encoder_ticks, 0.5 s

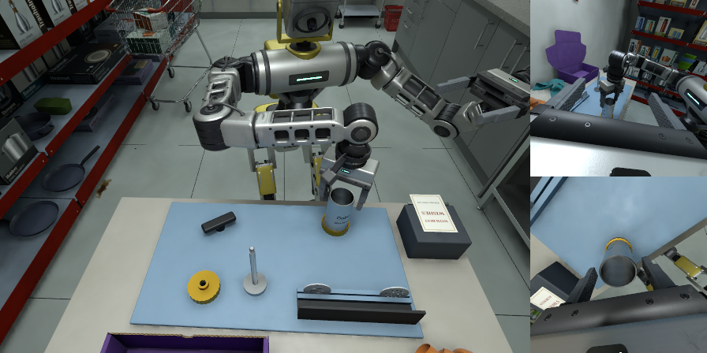R joints 97 15 -84 85 -85 99 110, 456 -19 120, 1 -1 -100, -64 -77 0, 79. L joints 52 40 0 93 -55 89 -37, 437 207 331, 6 -100 -7, -100 -6 -3, 110. Torso joints 294. Base. Camera 873 -277 660, -69 13 -71, 20 98 -2
3151,2217,1093,3011,1083,3169,3303,79,2639,2501,2044,3107,1418,3061,1626,110,294,0,0,2048

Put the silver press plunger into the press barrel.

3279,2300,1044,3051,1046,3205,3217,53,2638,2501,2044,3107,1417,3061,1625,110,294,0,0,2048
